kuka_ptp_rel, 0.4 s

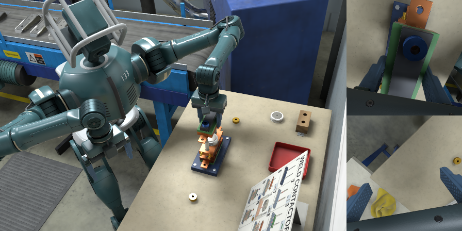R joints 127 42 -99 107 -59 97 -114, 386 -157 276, 0 0 -100, 0 100 0, 110. L joints 119 57 -104 120 -71 92 1, 376 227 185, 0 0 -100, -87 -50 0, 54. Torso joints 367. Base. Camera 1063 -327 1076, -62 37 -69, 59 80 -11

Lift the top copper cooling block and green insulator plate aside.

L: PTP_REL {A1 0.23, A2 0.00, A3 0.24, A4 -0.50, A5 0.30, A6 0.47, A7 -0.39}
L: GRIP(43.9)
